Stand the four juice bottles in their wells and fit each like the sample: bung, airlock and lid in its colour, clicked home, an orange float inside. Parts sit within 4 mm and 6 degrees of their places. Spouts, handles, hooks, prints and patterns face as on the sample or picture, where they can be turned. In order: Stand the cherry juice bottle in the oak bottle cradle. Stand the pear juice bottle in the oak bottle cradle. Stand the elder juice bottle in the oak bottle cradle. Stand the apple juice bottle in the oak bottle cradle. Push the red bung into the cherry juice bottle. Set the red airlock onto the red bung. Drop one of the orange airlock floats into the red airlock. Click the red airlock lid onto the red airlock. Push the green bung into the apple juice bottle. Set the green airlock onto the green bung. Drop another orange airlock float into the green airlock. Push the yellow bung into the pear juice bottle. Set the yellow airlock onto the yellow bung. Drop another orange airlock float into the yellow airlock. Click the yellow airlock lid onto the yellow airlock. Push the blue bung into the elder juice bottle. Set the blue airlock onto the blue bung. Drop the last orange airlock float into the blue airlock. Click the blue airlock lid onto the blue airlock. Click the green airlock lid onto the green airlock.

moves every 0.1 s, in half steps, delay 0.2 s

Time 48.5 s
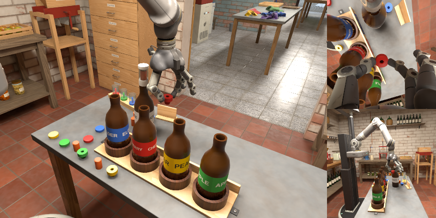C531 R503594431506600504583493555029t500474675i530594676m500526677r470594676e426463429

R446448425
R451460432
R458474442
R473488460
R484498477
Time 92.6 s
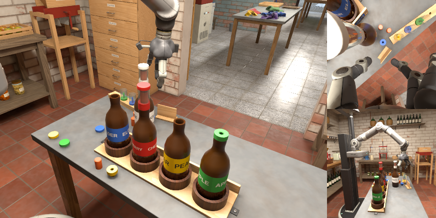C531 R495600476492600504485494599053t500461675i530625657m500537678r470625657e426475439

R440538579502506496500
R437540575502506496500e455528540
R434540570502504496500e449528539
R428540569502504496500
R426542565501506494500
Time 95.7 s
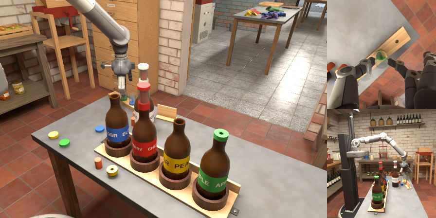C531 R451635519500600506495494600030t500472674i530613666m500526677r470613666e398501463

R514434493t500515495i500492505m500474490r500492505
R529422482t500513496i500492505m500477492r500492505
R552424467t500515496i500493504m500474491r500494503e514450478
R569436453t500519494i500496502m500469488r500497501
R578448444t500523492i500499500m500465485
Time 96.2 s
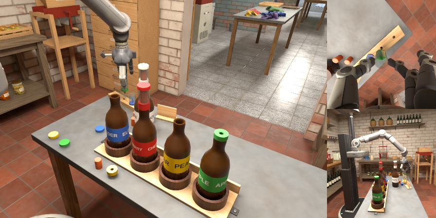C531 R454619518500600506495494600031t500471675i530601674m500526677r470601674e398489459

R579456439t500526490m500461482r500499500
R579464434t500529488i500499500m500457478r500497501
R576468431t500532486i500498501m500453475e541478472
R575470425500498500500t500530487i500497501m500456477e538480471
R572470421t500530487m500455477
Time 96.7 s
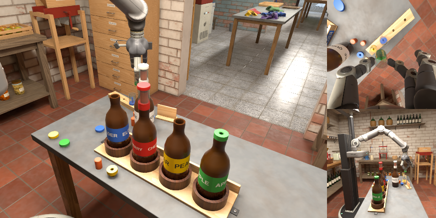C531 R474605502500600506495494600030t500471675i530597675m500525677r470596676e409479451

R568470419t500532486m500453475
R564470417
R561472415497498499500
R557470413
R553470411500498500500e529478461
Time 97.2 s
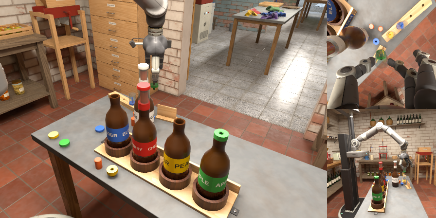C531 R494597480500600507494493600030t500472675i530594677m500525677r470595676e420472442

R551470407e527478462
R547470405
R545470403
R543470403
R540470402498498501500
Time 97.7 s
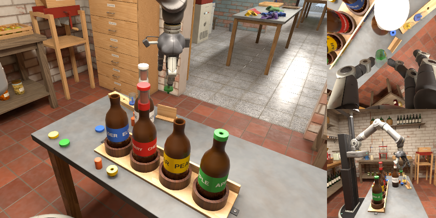C531 R508589455500600506492494599030t500472675i530594677m500525677r470595676e428466430

R537470402
R537470402e518486459
R533472400e519490460
R533472400e519490458
R533472400e523492455
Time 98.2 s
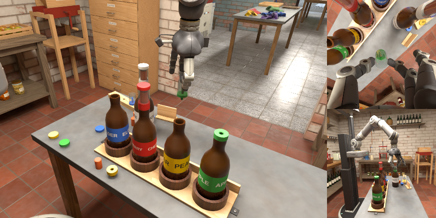C531 R518581430499600506491494599030t500472675i530594677m500525677r470595676e435461417

R535474399e524496454
R535478399e524500454
R535478399e524504454
R535480399t500530487m500456477r500499500e528508452
R534484401m500455477e528512452
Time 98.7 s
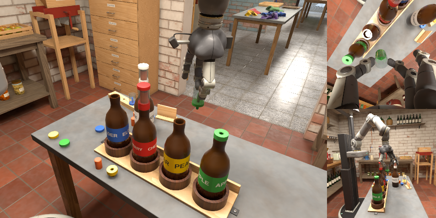C531 R529573399499600506491494599030t500472675i530594677m500525677r470595676e442459404

R532490413t500527489m500459480e527516458
R528494428t500522492i500498501m500466485r500498501e524516464
R519498450t500517495i500495502m500474490r500496502e517514476
R512502472t500514496i500497501m500478492r500498501
R507502488i500500499r500501500
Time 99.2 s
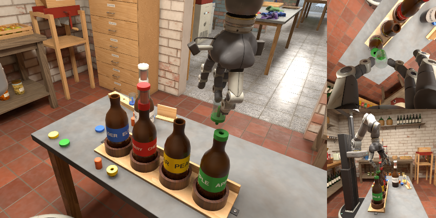C531 R538569374499600506491494599030t500472675i530594677m500525677r470593676e449463392

R502500496i500503499
hold
hold
R501508502
R501518502r500501499
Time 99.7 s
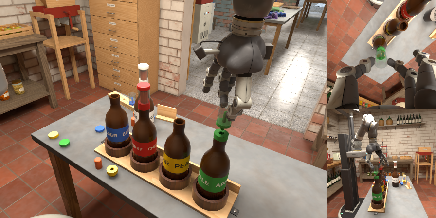C531 R539570370499600506491494599031t500471675i530594677m500525677r470593677e451464390

R501524502
R501524502
R498524501
R498524501
R500520500
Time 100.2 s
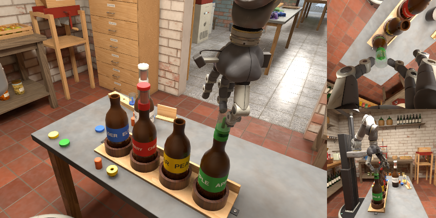C531 R540575370499600506491494599031t500471675i530594677m500525677r470594676e453467390

R499514498
R499514498t500518494i500501499m500473490
R500514500500500500500t500521493m500467487
Rt500524491m500463484
Rt500527489m500459480
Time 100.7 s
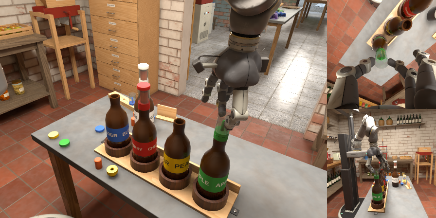C531 R540577370500600506491494599031t500472675i530594677m500526677r470594676e453468390

Rt500531486m500452475
R499522498
R499532498
R497538499t500530487m500452475
R500544500
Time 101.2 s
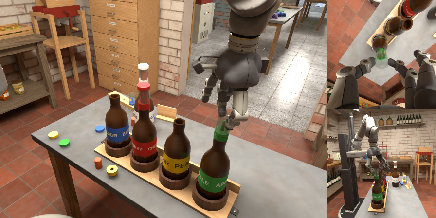C531 R540578370500600506491494599030t500473674i530595676m500526677r470594676e453468390

R498544501
hold
hold
hold
R494520499
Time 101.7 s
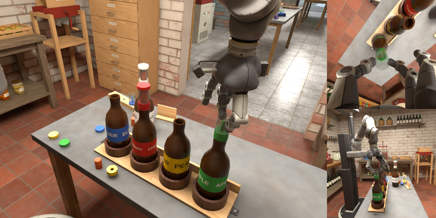C531 R540580370501600506491494599029t500474673i530595676m500526677r470594676e454469390

R494508499t500522492m500462484
R496500501t500508498m500486496
R496496501t500499500m500500501
Rt500499500m500502500
R497502499t500498499m500502499
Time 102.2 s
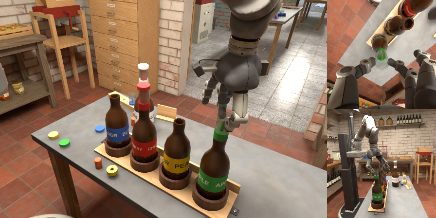C531 R540579370500600506491494599030t500473674i530595676m500527677r470594676e454468390

Rt500497499m500503499
Rt500490501i500514493m500509500r500514493
R500486500t500488502i500517491m500510501r500520489
R500470500t500492502i500521488m500506501e492490506
R500460500i500517488r500515490
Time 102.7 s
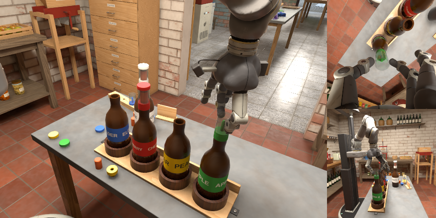C531 R540579370499600506491494599044t500467674i530601673m500534677r470601673e454468390

R498460501i500512490r500512491
R489470498r500510492
R473488492i500503497
R449504486500496500500i500506494
R432514481500492500500t500504500m500496500
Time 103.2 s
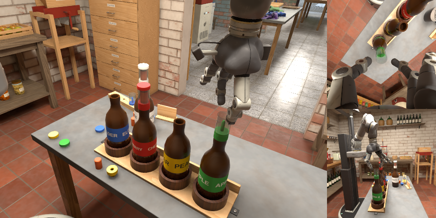C531 R538570370500600506491494599054t500461675i530618663m500538678r470622659e450464390

R415526478500484500500m500495500r500501499
R407536477500476500500t500504500m500495500
R406546479501470502500t500503500i500506495m500495499e470468489
R408554483499466503500t500514497i500503497m500479494r500495504
R413562489498466501500t500504500i500505496m500493499r500500501
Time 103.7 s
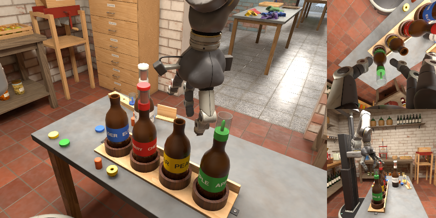C531 R516577365500600506476494597046t500464675i530619662m500533678r470624657e441452388

R417566496500466500500t500514497i500499500m500481495r500495504e492488474
R420570506501466502500t500495501i500503497m500511503r500503498e499492457
R424574516498466501500e505498448
R429574527498466501500t500492502e512506450
R432572539500466500500e518514459
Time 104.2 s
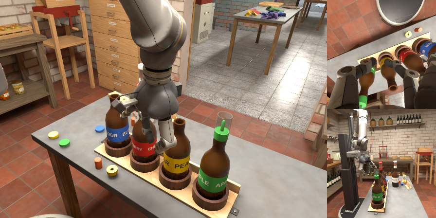C531 R493595364497600505446494584026t500473674i530623658m500522676r470623658e438448381

R435568547500466500500e522518468
R432566553501466502500e526524485
R433560558503466501500
R431556562502466499500
R430552565500466500500
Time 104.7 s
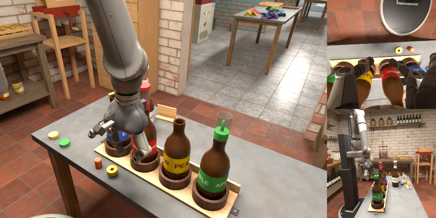C531 R474615376495600504421494561041t500467676i530624657m500531678r470625657e443452372

R429550566500468500500
R428548564500470500500
R427546560500474500500
R436542551500482500500
R449536542500490500500
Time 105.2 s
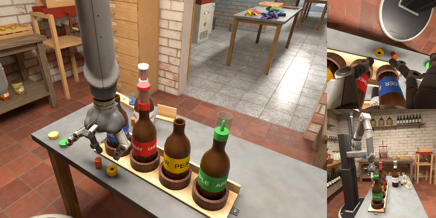C531 R454629394495600502406494534041t500467676i530625657m500531678r470625657e449460385

R466528525
R482522512
R493512505
R498504501501500502500
hold
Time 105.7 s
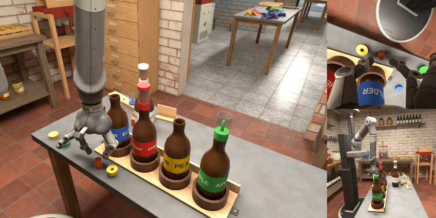C531 R444637402495600501404495528041t500467676i530625657m500531678r470625657e452469399

hold
R500518500t500508500m500492500
R498536501t500512500m500489500
R500538500m500489500
R500528500t500503499i500499501m500497499r500499501
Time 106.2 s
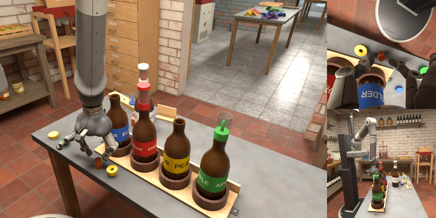C531 R444640402494600502404494528035t500470676i530625657m500528678r470625657e453471398

R499514498t500505499i500496504m500492498r500497503
R500504500t500508497i500493506m500488496r500493506
Ri500493506m500487496r500491508
R500498500t500508497i500492506r500492507
R500484500i500492506r500492506
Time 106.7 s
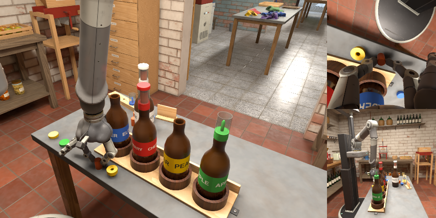C531 R444645402494600502404494528020t500477675i530620661m500520677r470621661e456478400

R503468498i500492506r500492505
R515454487i500492505r500494504
R528442474i500492505r500493504
R545436460i500492505r500492505
R557436449i500492505
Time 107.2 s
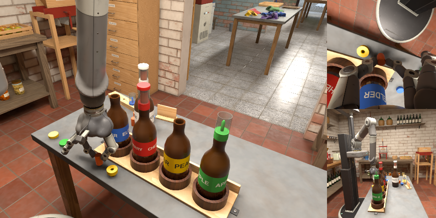C531 R445639401494600502404494528020t500477675i530610669m500520677r470609669e454471397

R565438446r500494503
R566438445500502500500
R566438445500508500500
R566440448500516500500r500497501
R567440449500524500500
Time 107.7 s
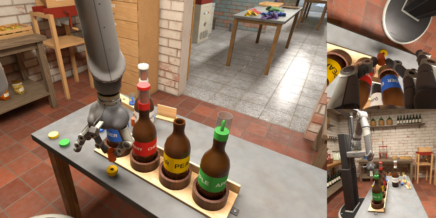C531 R463619386494600502404494529019t500477675i530599675m500520677r470599674e446455378

R569438453500532500500r500496501
R570438454500534500500
R572436456500534500500
R573436462498536501500
R574436466498536501500
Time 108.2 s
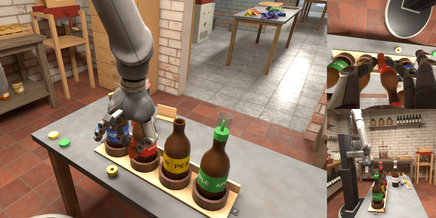C531 R482602372495600504415494553019t500477675i530599675m500520677r470595676e437447365

R574434474500534500500
R576434477499534498500
R579434485499536498500
R582436492500536500500
R583440501500534500500
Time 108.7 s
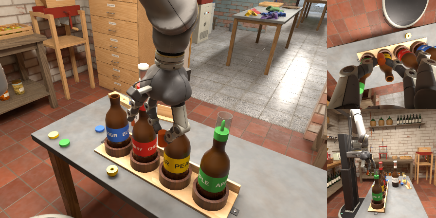C531 R503583364496600505438494579019t500477675i530599675m500520677r470594676e435445364

R584442506500534500500
R587446513500532500500
R587452521499528498500
R577464525499520498500
R562474523500510500500
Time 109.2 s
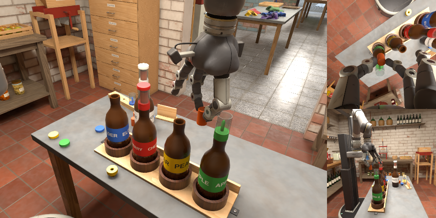C531 R526567365498600506467494594019t500477675i530599675m500520677r470594676e440450367

R542488515500504500500
R524498510
R511502505
R504500502501500497500
R503500501
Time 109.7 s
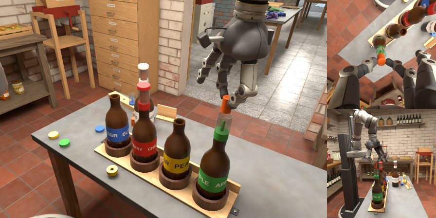C531 R539563370498600506474494596019t500477675i530599675m500520677r470595676e448458370

hold
hold
hold
R497510499
R496522501
R496530498
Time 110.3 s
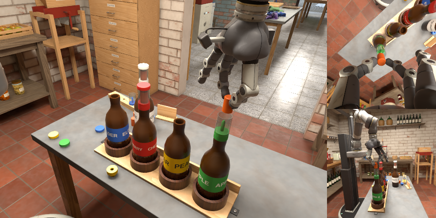C531 R540563370499600506474494596019t500477675i530599675m500520677r470595676e448458370

R497532495
R495526496
R499516498t500506498m500491497
R500508500t500502499m500497499
R500504500t500499500m500501500
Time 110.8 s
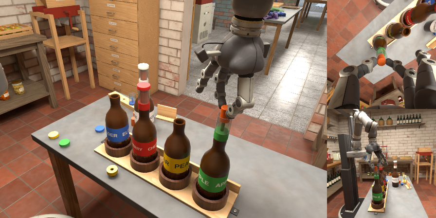C531 R539570370499600506474494596019t500477675i530599675m500520677r470595676e450460370

Rt500498500m500502500
R499498498t500496500m500503500
R500492500t500495500m500504500
R500486500t500492500i500512492m500508500r500514493
R500480500t500493500i500519488r500520489
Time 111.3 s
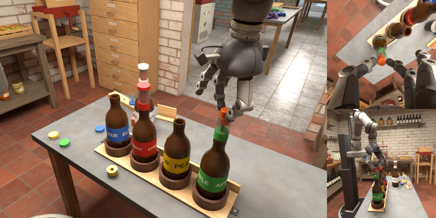C531 R539571369499600506474494596024t500475675i530599675m500523677r470595676e450460370

R500478500i500519487
R498486501i500514490r500515490
Rm500501501r500511491
Rt500499501r500509493
Ri500505496r500506495
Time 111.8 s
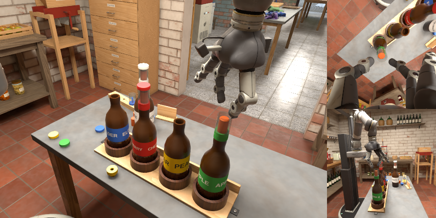C531 R539567369499600506474494596040t500467675i530618663m500531677r470615665e449458370

Rt500495501i500505496m500504500
R493498497t500494500m500506500
R484498494
R463508489500496500500
R444522485500492500500i500502498
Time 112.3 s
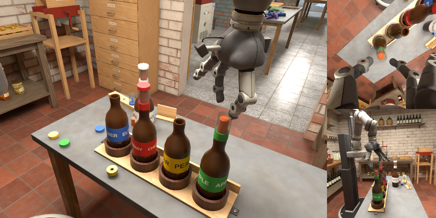C531 R538567369499600506474494596047t500464676i530623658m500534678r470624657e448458370

R428540479500484500500
R418554479500474500500
R417564484500468500500i500503497e480480489
R417568489498466501500
R421572498498466501500
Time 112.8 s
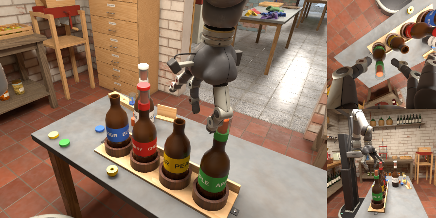C531 R522575365498600506462494592053t500461676i530623659m500537678r470624657e441451366

R425576503501466502500
R426578512501466502500
R427578521500466500500
R428576530500466500500
R432574535500466500500
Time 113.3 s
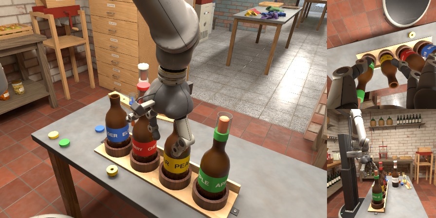C531 R500596365496600505434494575053t500461676i530622659m500537678r470624657e441450363

R432574539500466500500
R433570544500468500500
R431568547500476500500
R432568549500484500500
R433566551500492500500
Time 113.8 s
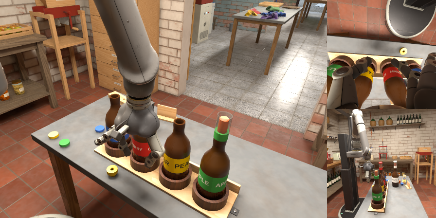C531 R481617375495600503413494549053t500460676i530622659m500537678r470624657e447456366

R436564551
R442556547
R452546540
R469532526
R483520514
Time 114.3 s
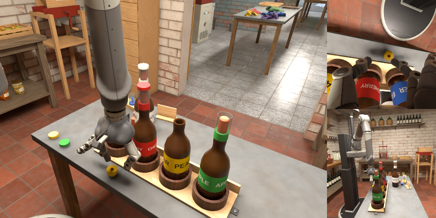C531 R463635389495600503410494543053t500460676i530622659m500537678r470624657e455468381

R492510506
R497504502
hold
hold
hold
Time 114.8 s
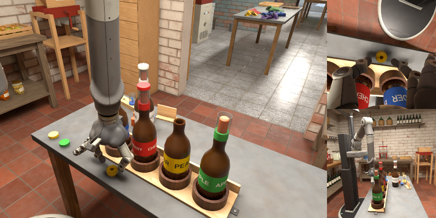C531 R458640392495600503410494543053t500460676i530622659m500537678r470624657e457472386

R500518500t500509500i500502498m500491500
R500534500t500512500m500487500
R500534500t500512500m500487500
R500526500500498500500t500504499m500494498
Rt500508497i500500499m500487495r500496504
R500506500t500509497i500499501m500485495r500493506
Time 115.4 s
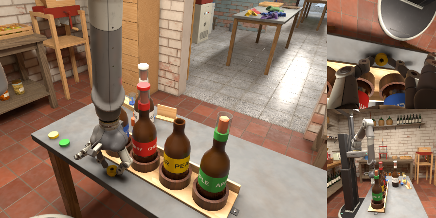C531 R458646393495600503410494543034t500470676i530622660m500527679r470624657e460478387

Rt500511497i500499501m500484495
R500500500t500511497i500499500m500483495r500497503
R500486500t500512497m500482495r500496503
R500468500i500499501m500481494
R502444496500504500500t500513496i500494504m500480493
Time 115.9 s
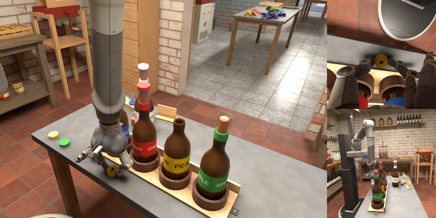C531 R458647392495600503410494542032t500471675i530619662m500526677r470618663e461479387

R505424494500506500500t500514496m500479493r500497502
R509408492500510500500t500515496i500497502m500477493r500496502
R512398489500518500500i500497502m500476492r500496503e435410469
R515396487501524502500t500516495i500497502m500475491r500496502e428414472
R519396489501526502500e423420475
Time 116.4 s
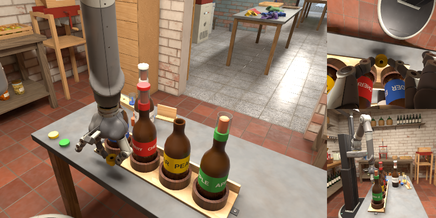C531 R459630391495600503412495546032t500471675i530612667m500526678r470613666e452463383

R525396490500526500500t500518494i500497502m500473490r500497502e420428479
R527398494498526501500m500472489r500498501
R531400496499528503500
R538400498501528502500t500520493i500498501m500470488r500498501
R543402499500528500500i500498501m500469487r500498501
